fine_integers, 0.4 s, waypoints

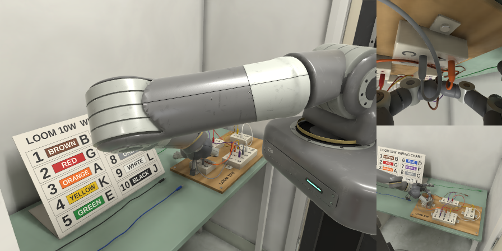R 155 -492 67, -36 -70 -61, 87 -49 4, 1, tips 0 -14 158, 30 95 176, 0 10 161, -30 94 177. Base. Camera 464 377 562, -27 -88 -38, -96 29 1
15498,-49225,6690,21278,12252,-10194,87,0,-1394,15848,3034,9458,17650,0,1023,16131,-3034,9431,17653,0,0,0

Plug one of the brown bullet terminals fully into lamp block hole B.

15637,-49171,6673,21273,12255,-10195,0,0,-744,15444,3034,9397,17635,0,25,15526,-3034,9405,17637,6,-1,2
